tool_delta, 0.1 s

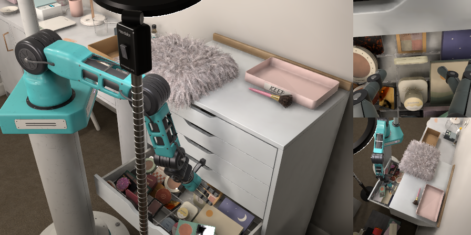R 83 1068 1033, 36 86 36, 71 0 -70, 77, tips 0 -47 122, 19 83 111, 0 45 123, -19 83 111. Camera 1193, 0 58 82, 100 0 0

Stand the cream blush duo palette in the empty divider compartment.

R500500463501500500501t500499500i500503497m500500500r500503497
